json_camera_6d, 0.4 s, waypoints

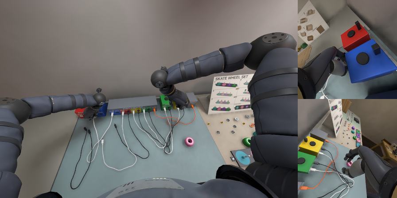R 151 33 558, 1 60 80, 99 8 -7, 25, tips 15 27 125, 24 67 125, 6 67 125, -10 41 66, -22 40 59. L -393 124 723, -1 61 80, 98 -17 14, 0, tips 15 -41 123, 23 -51 123, 6 -61 126, -10 -43 56, -22 -42 51. Base. Head -7 50. Camera 680, 0 -64 -77
{"right": {"position": [0.151, 0.033, 0.558], "rotation": [0.107, -0.796, 0.596, 0.994, 0.080, -0.072], "gripper": 0.025, "thumb": [0.015, 0.027, 0.125], "index": [0.024, 0.067, 0.125], "middle": [0.006, 0.067, 0.125], "ring": [-0.010, 0.041, 0.066], "little": [-0.022, 0.040, 0.059]}, "left": {"position": [-0.393, 0.124, 0.723], "rotation": [-0.218, -0.777, 0.590, 0.976, -0.169, 0.138], "gripper": 0.000, "thumb": [0.015, -0.041, 0.123], "index": [0.023, -0.051, 0.123], "middle": [0.006, -0.061, 0.126], "ring": [-0.010, -0.043, 0.056], "little": [-0.022, -0.042, 0.051]}, "base": [0.000, 0.000, 0.000], "head": [-0.121, 0.871]}

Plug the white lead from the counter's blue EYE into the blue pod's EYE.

{"right": {"position": [0.151, 0.033, 0.558], "rotation": [0.107, -0.796, 0.596, 0.994, 0.080, -0.072], "gripper": 0.025, "thumb": [0.015, 0.027, 0.125], "index": [0.024, 0.067, 0.125], "middle": [0.006, 0.067, 0.125], "ring": [-0.010, 0.041, 0.065], "little": [-0.022, 0.040, 0.059]}, "left": {"position": [-0.393, 0.126, 0.722], "rotation": [-0.218, -0.777, 0.591, 0.976, -0.169, 0.138], "gripper": 0.000, "thumb": [0.012, -0.049, 0.120], "index": [0.023, -0.051, 0.123], "middle": [0.006, -0.052, 0.122], "ring": [-0.010, -0.043, 0.056], "little": [-0.021, -0.041, 0.052]}, "base": [0.000, 0.000, 0.000], "head": [-0.121, 0.872]}
